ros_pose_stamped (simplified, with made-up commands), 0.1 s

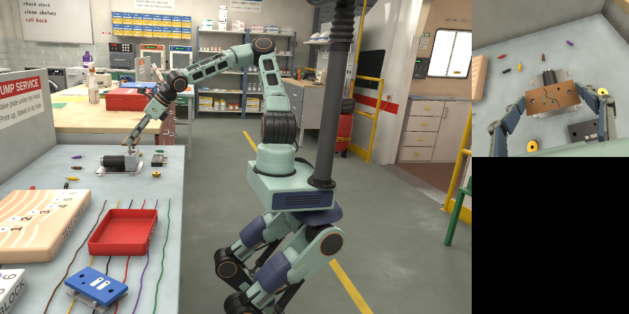R 524 -258 124, 62 -5 -78, -7 -100 0, 111. Base. Camera 397 1007 455, -21 -93 -31, -98 21 5
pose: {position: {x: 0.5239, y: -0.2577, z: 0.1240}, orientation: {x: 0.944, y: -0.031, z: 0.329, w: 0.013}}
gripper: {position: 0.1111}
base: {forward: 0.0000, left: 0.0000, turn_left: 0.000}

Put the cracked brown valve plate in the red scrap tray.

pose: {position: {x: 0.5237, y: -0.2386, z: 0.1424}, orientation: {x: 0.942, y: -0.032, z: 0.333, w: 0.010}}
gripper: {position: 0.1063}
base: {forward: -0.0001, left: 0.0000, turn_left: 0.000}
